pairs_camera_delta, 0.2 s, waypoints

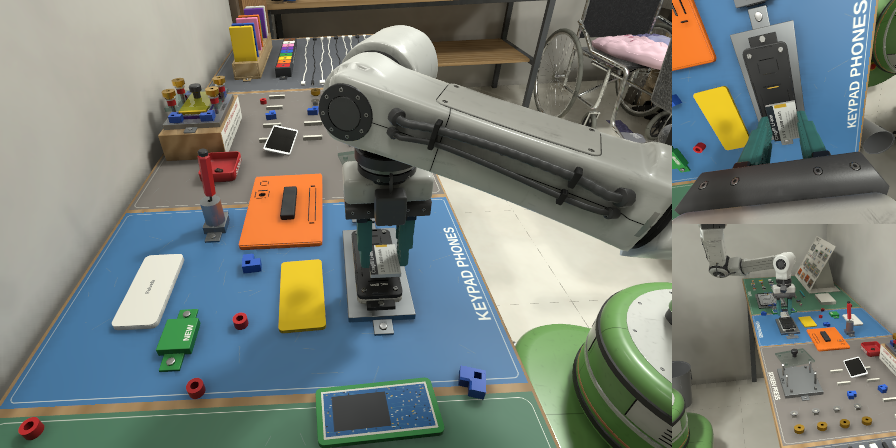R 61 37 517, 4 79 61, 100 -5 -1, 37. Base. Camera 1208, -4 -79 -61

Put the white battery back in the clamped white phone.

position x=-7 y=-7 z=+16 rotation rx=+0.3 ry=+0.0 rz=+0.0 grip=-8 | base forward=+0 left=+0 turn_left=+0.0
